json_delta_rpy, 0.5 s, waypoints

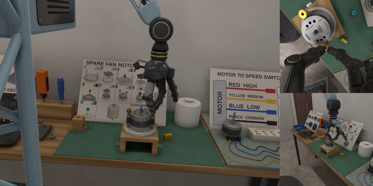R 567 -282 957, -1 0 -100, 86 -51 -1, 4, tips 0 -15 175, 30 112 166, 0 12 177, -30 112 166. Base. Camera -286 -278 1285, 95 6 -32, 9 -99 6

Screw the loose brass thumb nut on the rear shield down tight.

{"arm": {"position": {"x": 0.7, "y": 1.6, "z": -0.3}, "rotation": {"roll": 0.4, "pitch": -0.3, "yaw": 48.2}, "grip": 0.05, "thumb": {"thumb_x": 0.0, "thumb_y": -2.1, "thumb_z": 0.6}, "index": {"index_x": 0.0, "index_y": 10.8, "index_z": -8.1}, "middle": {"middle_x": 0.0, "middle_y": 1.5, "middle_z": 1.0}, "ring": {"ring_x": 0.0, "ring_y": 11.5, "ring_z": -8.6}}}
